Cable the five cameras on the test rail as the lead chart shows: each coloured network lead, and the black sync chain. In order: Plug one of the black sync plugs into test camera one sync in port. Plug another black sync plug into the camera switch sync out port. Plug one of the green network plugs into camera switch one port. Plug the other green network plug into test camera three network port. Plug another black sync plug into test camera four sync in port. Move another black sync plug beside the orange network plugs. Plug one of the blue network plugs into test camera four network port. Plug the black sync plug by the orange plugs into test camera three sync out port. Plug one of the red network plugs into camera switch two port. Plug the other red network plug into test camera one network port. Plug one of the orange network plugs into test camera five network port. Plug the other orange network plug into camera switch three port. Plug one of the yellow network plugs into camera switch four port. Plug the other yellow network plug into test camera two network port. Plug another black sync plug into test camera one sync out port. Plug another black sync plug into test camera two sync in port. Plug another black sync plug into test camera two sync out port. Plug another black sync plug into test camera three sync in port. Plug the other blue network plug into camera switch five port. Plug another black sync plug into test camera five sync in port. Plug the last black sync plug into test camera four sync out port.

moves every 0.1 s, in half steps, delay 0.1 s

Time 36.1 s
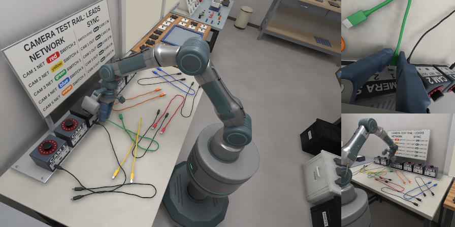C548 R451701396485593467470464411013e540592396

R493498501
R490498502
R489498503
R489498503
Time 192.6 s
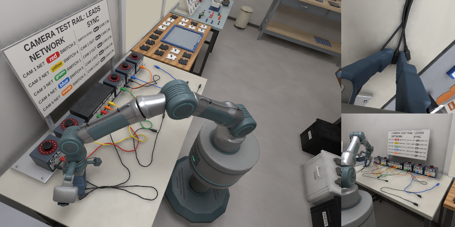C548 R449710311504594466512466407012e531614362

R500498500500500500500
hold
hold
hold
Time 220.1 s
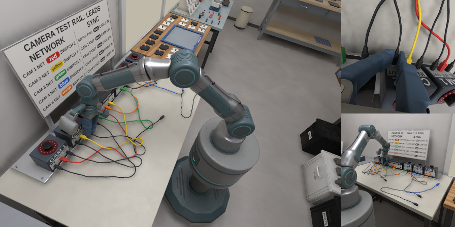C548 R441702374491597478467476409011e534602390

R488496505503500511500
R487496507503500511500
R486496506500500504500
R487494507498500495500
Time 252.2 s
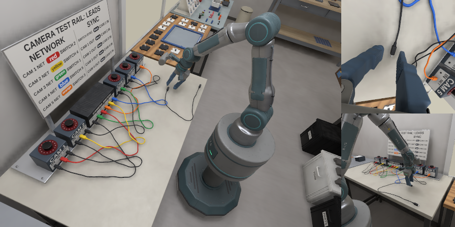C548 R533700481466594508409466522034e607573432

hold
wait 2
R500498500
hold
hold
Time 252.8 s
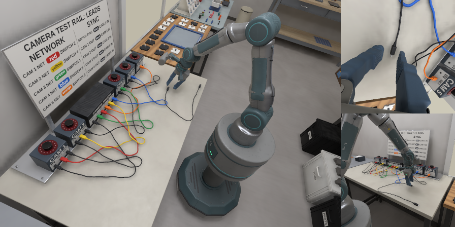C548 R533700481467594508409466522034e607573432

hold
R498512495500502500482
R496526491
R494530490500502500500
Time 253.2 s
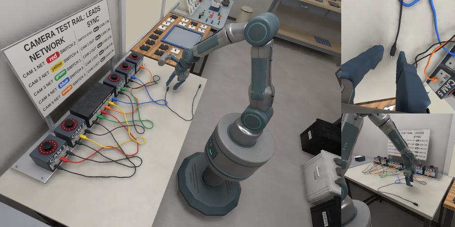C548 R533702480467594508409466523030e606573433

R495524493
R496518495
R496514498
R498510499
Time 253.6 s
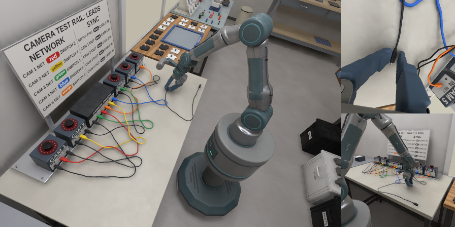C548 R531708479467594508409466523016e602576435

R500508500
R501506498
R503504499
R504502497
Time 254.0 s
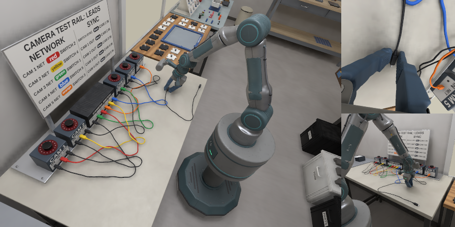C548 R531710479467594508409466523016e601577436

hold
R501502498500500500485
hold
hold
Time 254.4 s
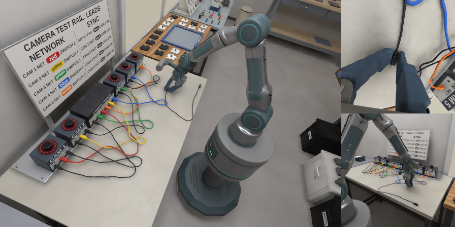C548 R531710479467594508409466523012e600577436

hold
hold
hold
R504480497
R504458497500498500500
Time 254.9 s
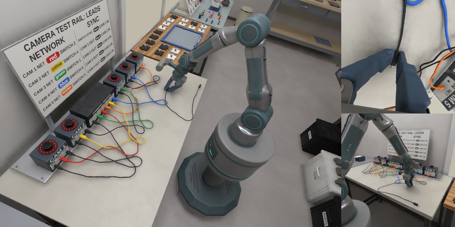C548 R531710479467594508409466523011e600577436

R501434498499488497500
R494424503499476493500
R477428513499458488500
R459440522501442485500
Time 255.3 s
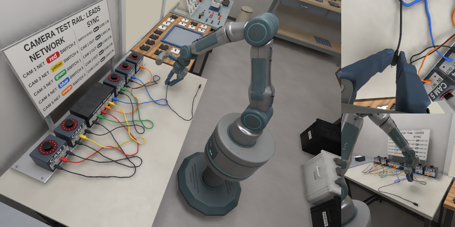C548 R530696480470595504405469511011e606573432

R448462529503436481500
R447478531505436482500
R447490531507436483500
R449496532509436487500
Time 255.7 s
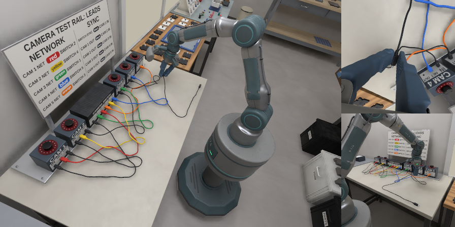C548 R518689487484599495408483464011e597579438

R448500534511436488500
R447500533513436489500
R441506535515436490500
R438514537516438490500
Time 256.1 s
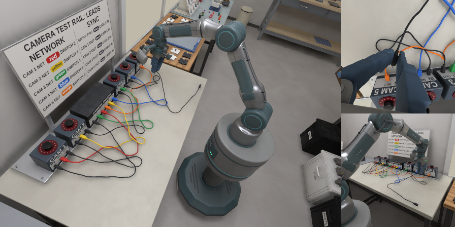C548 R506690494496600498435496424011e584590444

R438530537514446494500
R443544531513460498500
R459548522509478500500
R475542509
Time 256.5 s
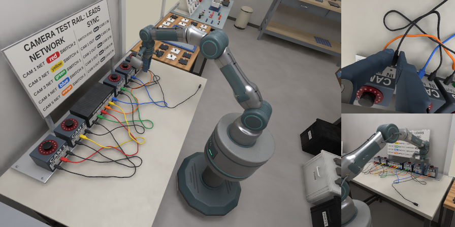C548 R493698502500600507467507406011e571605448

R489522503501500503500
hold
R503496499
hold
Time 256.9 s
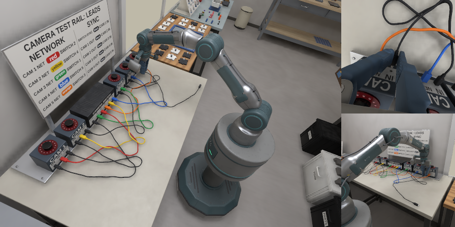C548 R491702503499600508468507406011e568610449

hold
hold
R504496497
hold
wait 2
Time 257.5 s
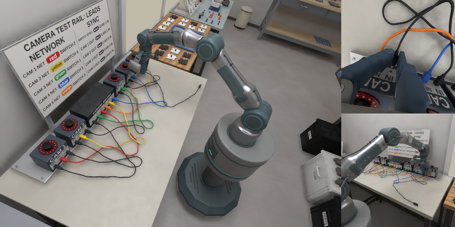C548 R491702503499600508468507406011e568610449

hold
R498496499
R494496499500498500500
R494496499
R493496501
R492496503500500500500
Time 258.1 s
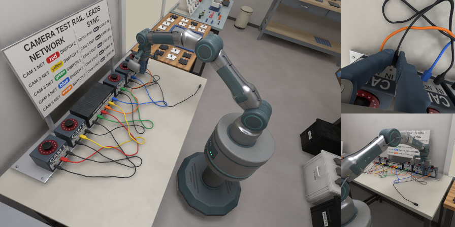C548 R490702503499600508468507405011e568611449

R493498501
R493498501
R493496501
R490496502
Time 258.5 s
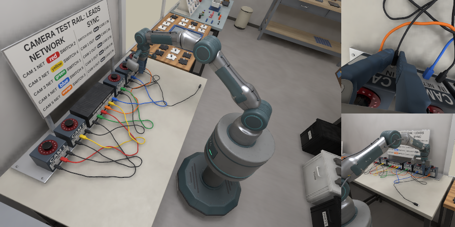C548 R488702504500600507468507405011e566614450

R487496502
R486496504
R485496503
hold
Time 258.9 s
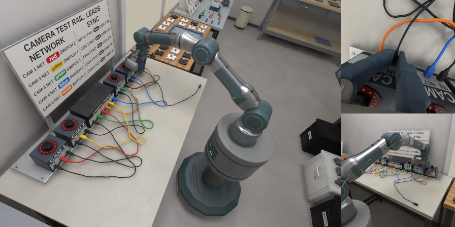C548 R486702505501600507468507405011e565617451

hold
R497496501
R501496498501500503510
R503496499501500503504
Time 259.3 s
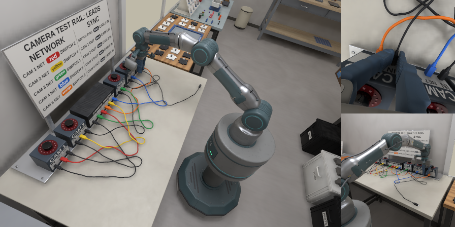C548 R486702505500600507468507405011e564618451

R503494499
R504482502
R509466500500500500518
R532452494499506502500
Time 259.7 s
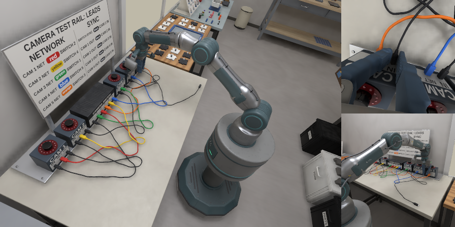C548 R485701505500600507468507405015e565616451

R561446491496514503500
R594460489494528503500
R617482487489542503500
R629494487486552504500
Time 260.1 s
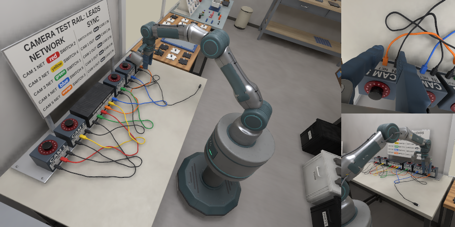C548 R498692504498600505457504410034e575602449

R628496488487558507500
R626498487488564510500
R626500487487568511500
R625500489488568514500
